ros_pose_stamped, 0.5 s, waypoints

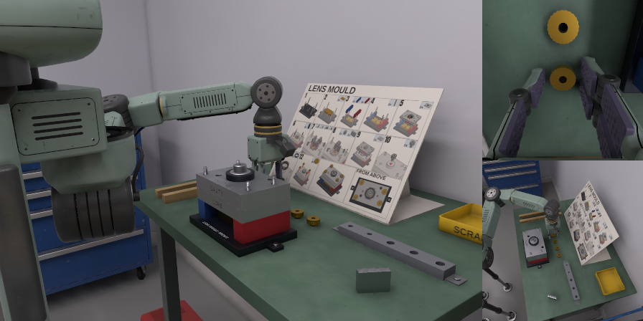R 647 101 871, -1 0 -100, -100 6 1, 40. Base. Camera 76 -605 1188, 56 79 -24, 81 -58 -4
pose: {position: {x: 0.6473, y: 0.1010, z: 0.8711}, orientation: {x: 0.687, y: -0.726, z: -0.003, w: 0.001}}
gripper: {position: 0.0402}
base: {forward: 0.0000, left: 0.0000, turn_left: 0.000}

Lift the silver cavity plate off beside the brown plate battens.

pose: {position: {x: 0.6472, y: 0.1012, z: 0.9379}, orientation: {x: 0.687, y: -0.727, z: -0.004, w: 0.000}}
gripper: {position: 0.0860}
base: {forward: 0.0000, left: 0.0002, turn_left: 0.000}
